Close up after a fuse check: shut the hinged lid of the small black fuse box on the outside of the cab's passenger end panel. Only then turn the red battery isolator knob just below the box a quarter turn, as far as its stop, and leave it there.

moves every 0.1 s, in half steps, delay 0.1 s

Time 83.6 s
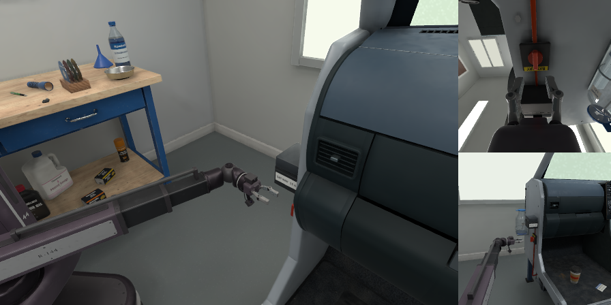C533 R528644407570500428572500570036e472644430

R547500454
R550500450
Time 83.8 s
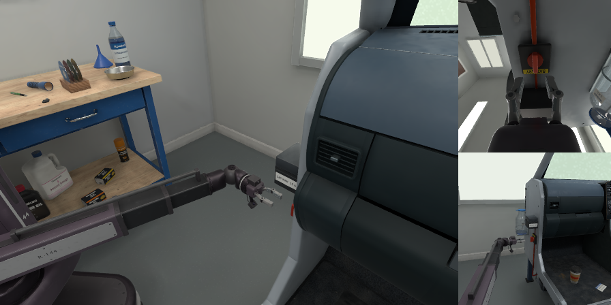C533 R532644403570500429571500570036e476644426

R543500457
R533500467500500498464
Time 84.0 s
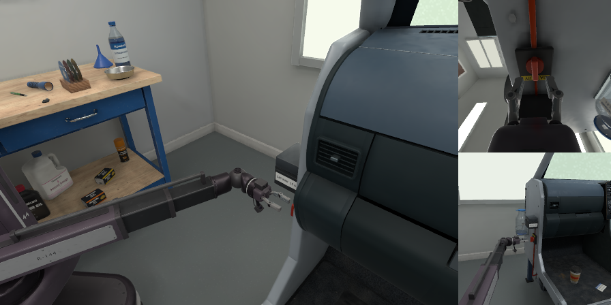C533 R537644398570500429571500570036e481644422

R520500479
R513500486500500500500
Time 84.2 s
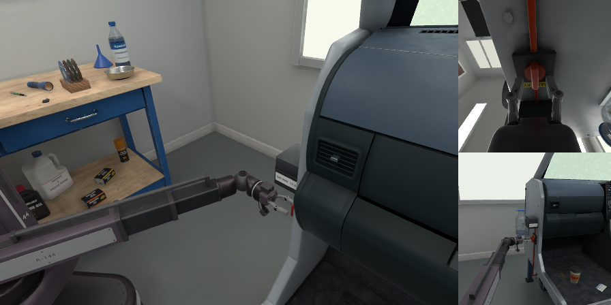C533 R541644394570500429571500570035e484644419

R505500495
R502500498502500498500
